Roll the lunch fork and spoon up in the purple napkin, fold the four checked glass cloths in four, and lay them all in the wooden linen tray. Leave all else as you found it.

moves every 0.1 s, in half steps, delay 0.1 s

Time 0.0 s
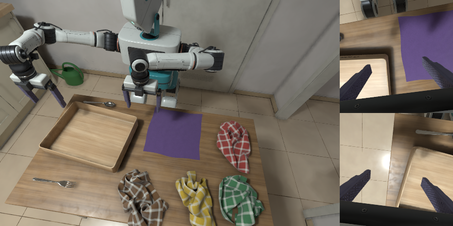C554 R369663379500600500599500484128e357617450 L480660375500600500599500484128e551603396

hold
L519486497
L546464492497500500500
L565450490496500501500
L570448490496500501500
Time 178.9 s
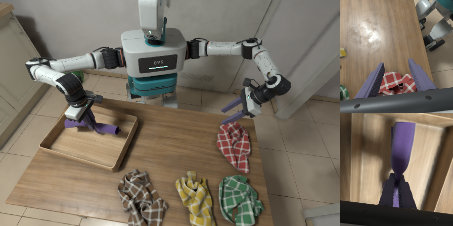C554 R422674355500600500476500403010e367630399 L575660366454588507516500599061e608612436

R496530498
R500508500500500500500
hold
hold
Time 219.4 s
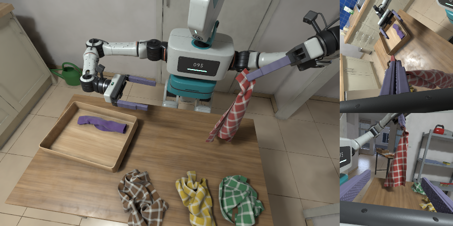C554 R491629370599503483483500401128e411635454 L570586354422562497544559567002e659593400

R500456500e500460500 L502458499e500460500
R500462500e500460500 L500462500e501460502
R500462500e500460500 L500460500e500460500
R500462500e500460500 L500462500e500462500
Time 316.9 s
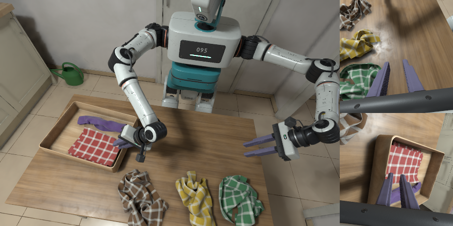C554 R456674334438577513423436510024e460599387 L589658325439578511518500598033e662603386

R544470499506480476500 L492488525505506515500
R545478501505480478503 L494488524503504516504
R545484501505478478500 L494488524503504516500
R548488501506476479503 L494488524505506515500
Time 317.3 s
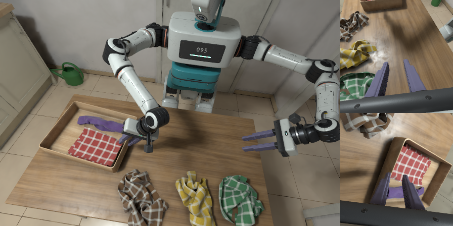C554 R466668334451587507413451494030e456594390 L588655331431570516522500598037e665605389

R548492501506476482500 L494488524505506515500
R548494504506476482503 L494488524505504515503
R549496503506476479500 L495488525505504515500
R551498504506476479504 L494486524505506515500
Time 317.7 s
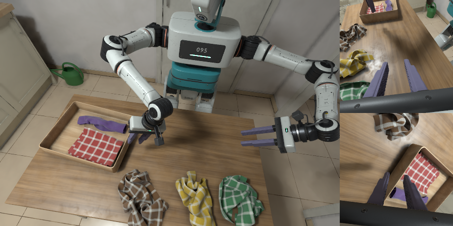C554 R477666335463593503410465475036e455593391 L586652336424562520525499597040e667608392

R549498505504476480500e495496504 L494486524505506515500
R551496504504476480503e495496504 L494488524505506515503e508502509
R549496505506476479500e497502500 L495488525505506515500
R549498505506476479503 L495486522503504516500
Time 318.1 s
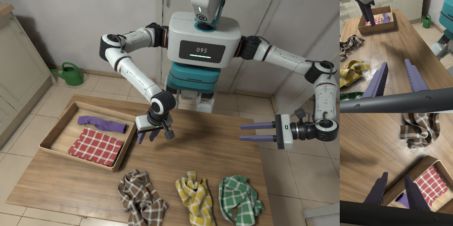C554 R488665336477597501412480457043e454593391 L585649342419552526530499595043e669609393

R549498505504476480500 L495488522505504515500
R548496504506478482500 L495488522503506513500
R528496502504486489500 L496492514502504509500
L500498506503500503503
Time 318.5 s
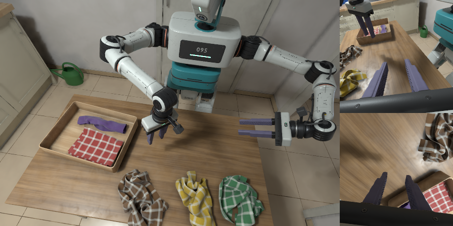C554 R498664337490600502419493442046e454595391 L584647346415543530533501594043e670611395

R500500500 L501500502500500500500
hold
hold
hold
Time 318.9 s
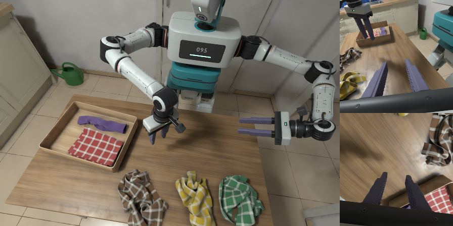C554 R498664337491600502419494442046e454595391 L584647347415543530533501594046e671611395

hold
B504500500
B515500500
B525500500
B527500500
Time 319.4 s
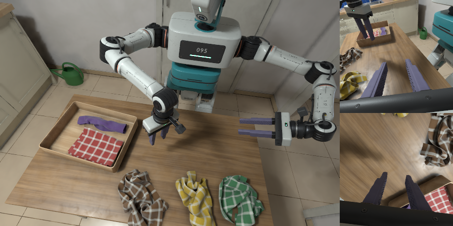C554 R498664333491600502419494442046e453595385 L583646343415543530533501594046e670611390

B517500500
L500498503
hold
hold
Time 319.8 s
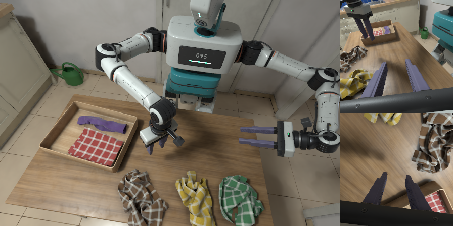C554 R497664326491600502419494442046e453595381 L582647336415543530533500594046e669611385

hold
hold
hold
R526504491499488496500
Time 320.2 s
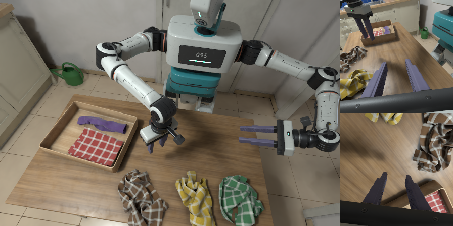C554 R497664327491600502419494442046e453595381 L582647337415543530533500594046e669611385

R554508480498474491500
R566510478499470490500
R564508477499470490500
R563510478497470490500
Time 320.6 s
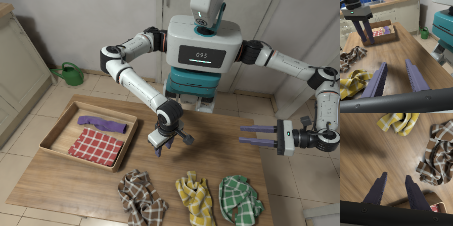C554 R508666323497600501431498428046e460598377 L582647337415543530533500594046e669611385

R563510478497470490503
R561514479498470488500
R558518479498470488500
R554524480496478493500
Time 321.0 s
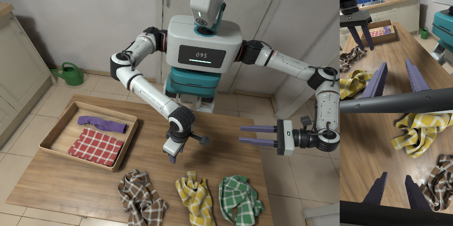C554 R522668318505600500449502414046e468602373 L582647336415543530533500594046e669611385

R553530482496484495500
R550534481497488497500
R548538480497488497500
R547540481497488497500
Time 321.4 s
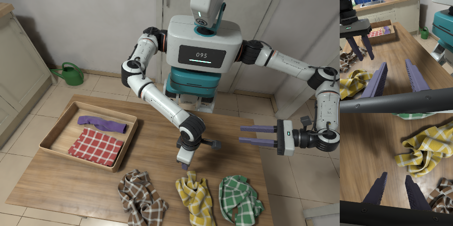C554 R532674315508600499460502409046e476605371 L582647337415543530533500594046e669611385

R543538482497490497500
R525524489499494498500
hold
R500500500
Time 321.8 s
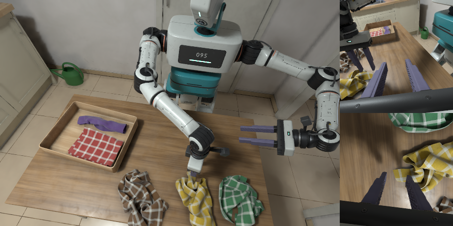C554 R541682311510599499467503406049e486611370 L582647336415543530533500594046e669611385

hold
hold
hold
R500512497498496501500
R500526494500492503500
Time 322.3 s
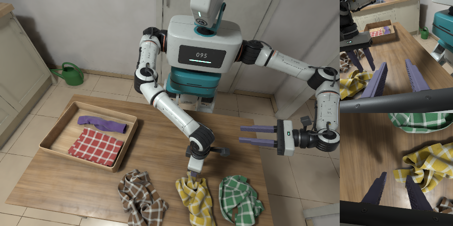C554 R541682311510599498467502406049e486611370 L582647337415543530533500594046e669611385

R500532494501492504500
R500530494500494506500
R500530497500494503500
R500530497
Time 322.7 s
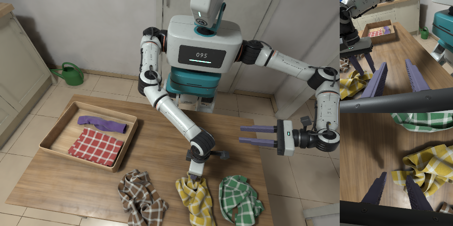C554 R541689310507600499472501404049e491615370 L582647337415543530533500594046e669611385

R499530498
R499528498
R500518500
hold
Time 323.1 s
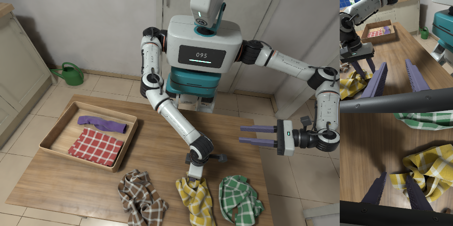C554 R540695310507600499473501404049e491618370 L582647337415543530533500594046e669611385

R500500500
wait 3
R500502500
hold
R500504500
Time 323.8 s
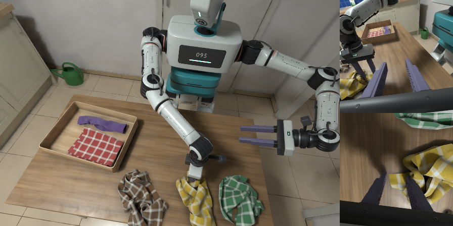C554 R540695310507600499473501404049e491618370 L582647337415543530533500594046e669611385

hold
R500504500
R500506500500500500495
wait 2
R501506502
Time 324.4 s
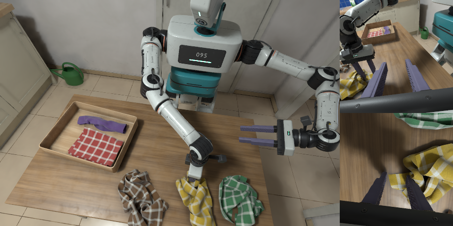C554 R540696310507600499473500404044e491618370 L582647337415543530533501594046e669611385

R501506502500500500495
hold
R501506502502500499495
hold
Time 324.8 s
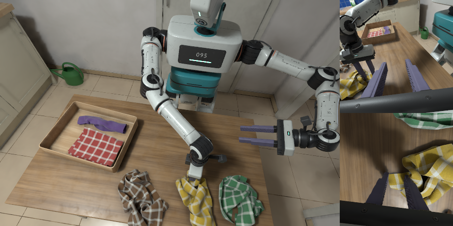C554 R541696309507600498473500404034e491618370 L582647337415543530533501594046e669611385

R500506503503500500495
hold
R500506503502500499495
hold
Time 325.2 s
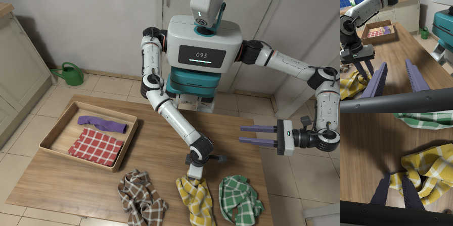C554 R541696309507600498473500404025e491618370 L582647337415543530533501594046e669611385

R501506502502500499496
hold
R500506503501498502494
R500508503
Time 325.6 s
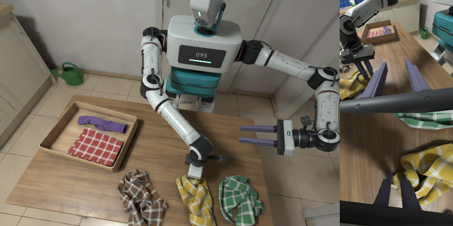C554 R541696309507600498473500404016e491618370 L582647337415543530533501594046e669611385

R501506502502500499496
hold
R500508503502500499497
hold
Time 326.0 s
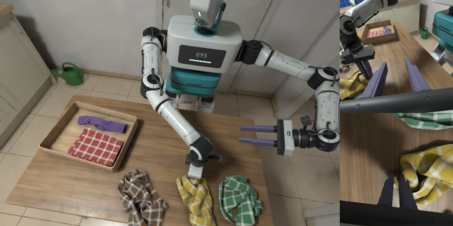C554 R541696309507600498473500404012e491618370 L582647337415543530533501594046e669611385

R500508503501500502497
hold
R500508500502500499505
R500508500502500499500
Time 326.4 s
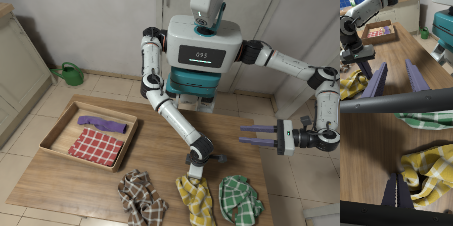C554 R541696310507600498473500404004e491618370 L582646337415543530533501594046e669611385

hold
hold
R499506498500500500497
hold
hold
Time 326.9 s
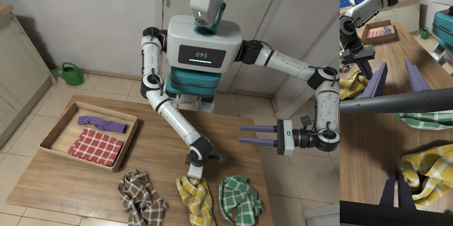C554 R541696310507600499473501404009e491618370 L582647337415543530533501594046e669611385

R500506500500500500497
hold
R498504501500500500497
hold
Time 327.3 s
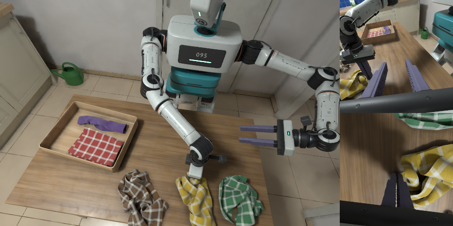C554 R541696310507600498473500404003e491618370 L582647337415543530533501594046e669611385

hold
R497474505502500499500
R493442511502498496500
R493426514500498494500
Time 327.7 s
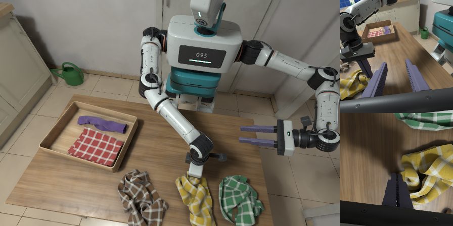C554 R540690311508600498474501404003e487615370 L582647336415543530533500594046e669611385

R495426515500498494500
R495426515500498494500
R492426515500498494500
R489428518499500493500
